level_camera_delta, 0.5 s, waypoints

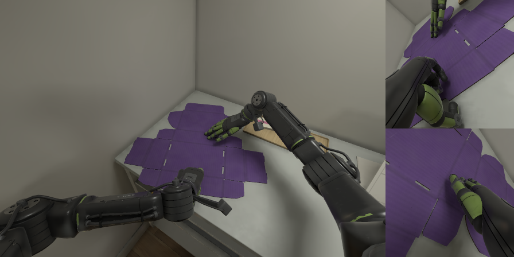R 166 572 523, 14 99 -1, -97 13 20, 32, tips 55 104 75, 27 144 97, 5 159 95, -18 145 96, -40 123 85. L 10 563 295, 2 99 12, -23 12 -97, 26, tips 16 -18 107, 16 -76 108, 6 -43 74, -10 -40 65, -21 -39 59. Base. Head -15 44. Camera 571, 0 69 72, 100 0 0

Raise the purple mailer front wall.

R503509498498500496485t500500500i500498501m499494508r500500501l500500500 L500515501500500500503t500502500i500498500m500500501r500500501l500500500 B500500500 E501500
